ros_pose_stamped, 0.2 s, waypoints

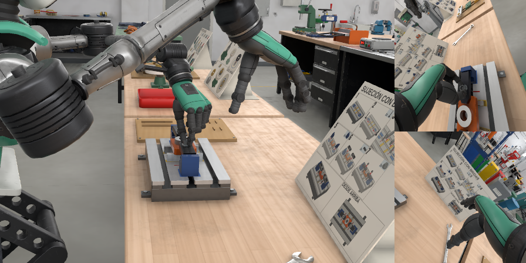R 467 -400 258, 0 1 -100, 100 0 0, 96, tips 15 -12 123, 21 106 124, 4 106 125, -13 107 122, -28 104 102. L 455 -82 104, 0 0 -100, -19 98 0, 4, tips 15 -34 124, 16 -61 126, 7 -44 65, -9 -41 58, -21 -40 53. Base. Camera 32 -1099 437, 39 88 -27, 92 -39 4
right_pose: {position: {x: 0.4672, y: -0.4004, z: 0.2583}, orientation: {x: -0.706, y: -0.708, z: -0.002, w: 0.003}}
right_gripper: {position: 0.0960}
right_thumb: {thumb_x: 0.0150, thumb_y: -0.0121, thumb_z: 0.1231}
right_index: {index_x: 0.0211, index_y: 0.1057, index_z: 0.1242}
right_middle: {middle_x: 0.0040, middle_y: 0.1063, middle_z: 0.1253}
right_ring: {ring_x: -0.0125, ring_y: 0.1067, ring_z: 0.1216}
right_little: {little_x: -0.0281, little_y: 0.1044, little_z: 0.1022}
left_pose: {position: {x: 0.4551, y: -0.0817, z: 0.1044}, orientation: {x: -0.095, y: 0.995, z: 0.000, w: 0.001}}
left_gripper: {position: 0.0039}
left_thumb: {thumb_x: 0.0150, thumb_y: -0.0335, thumb_z: 0.1242}
left_index: {index_x: 0.0157, index_y: -0.0610, index_z: 0.1256}
left_middle: {middle_x: 0.0066, middle_y: -0.0438, middle_z: 0.0654}
left_ring: {ring_x: -0.0095, ring_y: -0.0411, ring_z: 0.0579}
left_little: {little_x: -0.0211, little_y: -0.0401, little_z: 0.0528}
base: {forward: 0.0000, left: 0.0000, turn_left: 0.000}

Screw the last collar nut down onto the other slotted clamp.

right_pose: {position: {x: 0.4673, y: -0.4004, z: 0.2580}, orientation: {x: -0.706, y: -0.708, z: -0.002, w: 0.003}}
left_pose: {position: {x: 0.4558, y: -0.0812, z: 0.1035}, orientation: {x: 0.137, y: 0.991, z: 0.000, w: 0.001}}
left_gripper: {position: 0.0000}
left_thumb: {thumb_x: 0.0157, thumb_y: -0.0462, thumb_z: 0.1202}
left_index: {index_x: 0.0177, index_y: -0.0480, index_z: 0.1216}
left_middle: {middle_x: 0.0065, middle_y: -0.0438, middle_z: 0.0644}
left_ring: {ring_x: -0.0100, ring_y: -0.0417, ring_z: 0.0568}
left_little: {little_x: -0.0211, little_y: -0.0412, little_z: 0.0509}
